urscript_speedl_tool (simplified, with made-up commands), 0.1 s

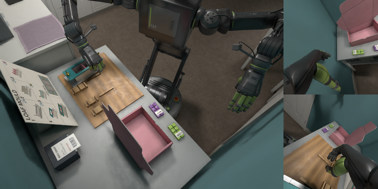R -217 779 648, -1 100 0, 74 1 -67, 21, tips 15 29 124, 24 64 126, 6 64 125, -10 40 66, -21 39 60. L 406 650 398, 0 100 0, 45 0 89, 96, tips 15 12 123, 21 -106 124, 4 -106 125, -13 -107 122, -28 -104 102. Base. Camera 942, 2 85 53, 100 -3 0

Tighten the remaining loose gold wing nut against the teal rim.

right: speedl(in_tool([-0.016, 0.010, 0.006, 0.00, 0.00, 0.00]), a=5)
right: rq_move(199)
right: set_thumb([0.000, 0.000, 0.000])
right: set_index([0.000, 0.000, 0.000])
right: set_middle([0.000, 0.000, 0.000])
right: set_ring([0.000, 0.000, 0.000])
right: set_little([0.000, 0.000, 0.000])
left: speedl(in_tool([-0.007, -0.020, 0.009, 0.00, 0.00, 0.00]), a=5)
left: rq_move(0)
left: set_thumb([0.000, 0.000, 0.000])
left: set_index([0.000, 0.000, 0.000])
left: set_middle([0.000, 0.000, 0.000])
left: set_ring([0.000, 0.000, 0.000])
left: set_little([0.000, 0.000, 0.000])
set_base([0.000, 0.000, 0.00])
